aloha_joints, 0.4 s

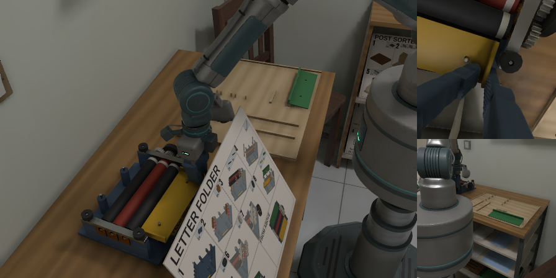R joints -37 51 87 -1 43 -140, 526 367 70, -1 -2 -100, -4 -100 2, 12. Torso joints 245. Base. Camera 224 1039 816, 29 -70 -65, -93 -36 -3
[-0.643, 0.893, 1.523, -0.020, 0.745, -2.439, 0.13, 0.245, 0.000, 0.000, 0.000]

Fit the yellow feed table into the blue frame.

[-0.641, 0.848, 1.532, -0.018, 0.782, -2.443, 0.13, 0.245, 0.000, 0.000, 0.000]
